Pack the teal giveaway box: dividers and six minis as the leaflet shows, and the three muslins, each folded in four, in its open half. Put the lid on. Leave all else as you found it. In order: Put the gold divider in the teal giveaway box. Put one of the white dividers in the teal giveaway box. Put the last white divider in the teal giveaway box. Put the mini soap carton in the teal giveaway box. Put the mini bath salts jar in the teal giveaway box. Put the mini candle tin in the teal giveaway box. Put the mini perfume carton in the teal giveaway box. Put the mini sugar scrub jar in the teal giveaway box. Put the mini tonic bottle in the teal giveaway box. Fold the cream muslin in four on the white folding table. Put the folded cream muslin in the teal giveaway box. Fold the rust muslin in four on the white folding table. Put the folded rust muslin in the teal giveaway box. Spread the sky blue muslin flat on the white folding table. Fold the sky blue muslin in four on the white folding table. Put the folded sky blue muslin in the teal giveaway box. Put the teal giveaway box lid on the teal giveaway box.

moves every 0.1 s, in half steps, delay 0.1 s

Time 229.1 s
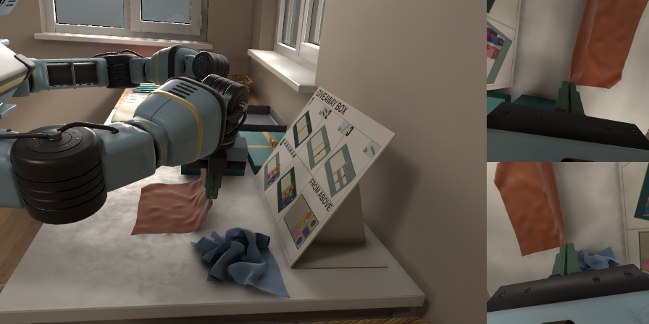C521 R490590445494597523599503513002e447550372 L482589500501597477401498487002e416548552

R461490491494498508500e497486486 L456496492503500509500
R461492494494500508500 L456498492504500510500
R459504492494500511500 L455504493504500513500
R459506492494498511500 L456506492504502513500
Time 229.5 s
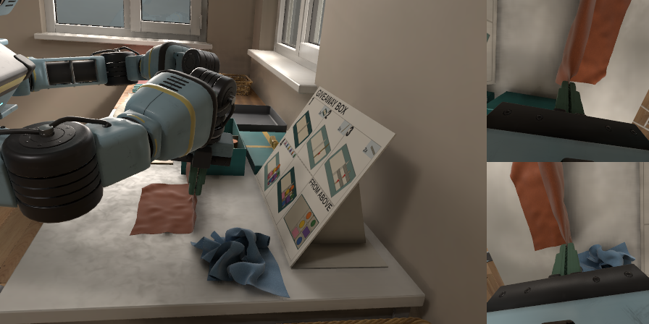C521 R480588443488598518599509513002e447548369 L472588498494598480401491487002e414547555

R459510492493498510500 L458510491504502513500
R459512492491498511500 L458514491504500513500
R462516492493500513500 L459518492504500513500
R465520492493500513500 L461520494504502513500
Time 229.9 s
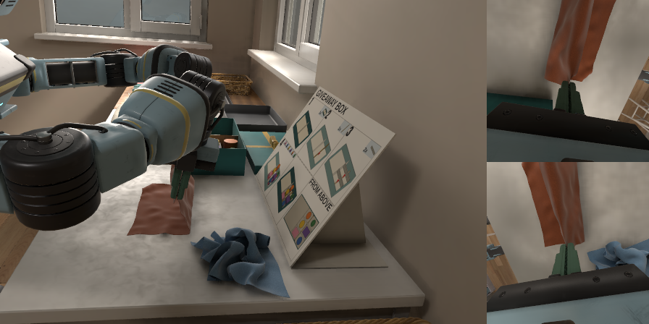C521 R473590441482597514598516514002e447549367 L464589496486597482402484487002e413548556

R466524491493498513500 L463524494504502513500
R468528492493498513500 L465526492504502513500
R470530495493498510500 L468530492504502513500
R470530495493498510500 L470532495504502513500
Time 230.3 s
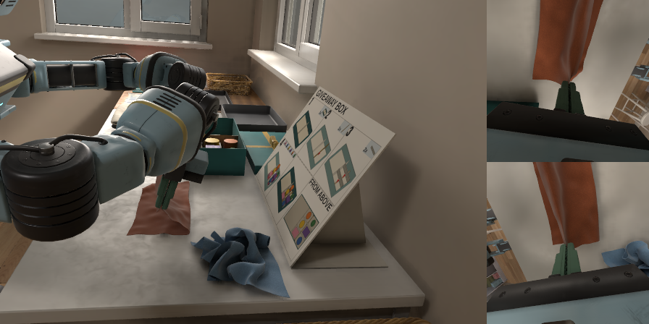C521 R465596439472596508595527513002e446553366 L455595494476596486404474488002e413551556

R472530497494498508500e499512499 L475532497503500511500
R477530497496498510500e499508499 L477530497503500509500
R484524498e499510499 L483522497503502506500
R490514498499500504500 L490514498501502504500
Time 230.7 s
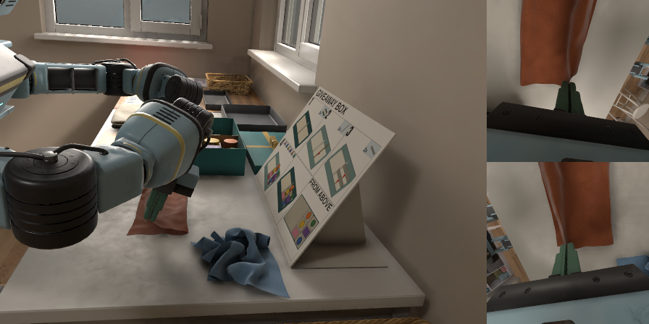C521 R459602438466594503593533513002e446555367 L450602493469594488406467488002e413554556

R494506500499500501500 L494506500
hold
L500500500
hold
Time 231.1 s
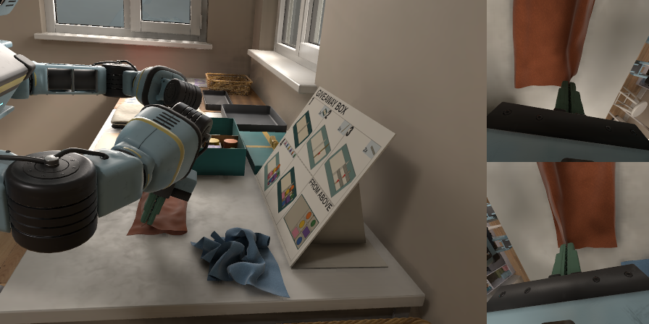C521 R458603438465594503593534513002e446557367 L449603493467594489407466488002e413555556

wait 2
R500502500499500499500 L500502500501500499500
R499506499499500496500 L500506500503500497500
R496510499499500493500 L497510500503500494500
R496512499499500490500 L497512500503500492500e496494507
